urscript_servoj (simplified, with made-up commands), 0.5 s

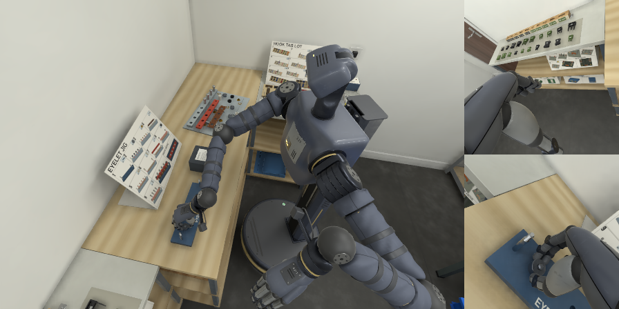R joints 65 -5 -87 69 28 -80 84, 576 121 39, 0 0 -100, 100 -9 0, 20, tips 15 28 124, 24 63 125, 6 63 125, -11 43 56, -22 42 51. L joints 127 111 -90 136 -98 94 -144, 328 442 315, 0 0 -100, -97 -26 0, 96, tips 15 12 123, 21 -106 124, 4 -106 125, -13 -107 122, -28 -104 102. Torso joints 699. Base. Camera 475 560 990, -13 -64 -76, -98 17 2
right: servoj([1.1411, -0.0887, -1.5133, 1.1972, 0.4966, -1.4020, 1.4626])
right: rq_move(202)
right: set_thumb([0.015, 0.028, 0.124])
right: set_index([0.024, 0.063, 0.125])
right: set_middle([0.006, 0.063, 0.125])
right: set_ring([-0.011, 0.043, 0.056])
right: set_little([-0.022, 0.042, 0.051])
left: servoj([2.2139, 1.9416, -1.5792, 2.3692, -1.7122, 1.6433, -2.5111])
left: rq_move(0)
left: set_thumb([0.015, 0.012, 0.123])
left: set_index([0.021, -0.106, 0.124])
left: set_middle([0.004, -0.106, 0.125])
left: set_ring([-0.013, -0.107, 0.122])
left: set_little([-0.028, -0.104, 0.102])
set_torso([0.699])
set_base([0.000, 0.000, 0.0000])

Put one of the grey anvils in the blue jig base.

right: servoj([1.1314, -0.0896, -1.5163, 1.1870, 0.4895, -1.3907, 1.4627])
right: rq_move(207)
right: set_middle([0.006, 0.064, 0.125])
right: set_ring([-0.011, 0.044, 0.055])
right: set_little([-0.021, 0.041, 0.051])
left: servoj([2.2139, 1.9403, -1.5796, 2.3685, -1.7125, 1.6430, -2.5106])
set_base([0.000, 0.000, -0.0001])
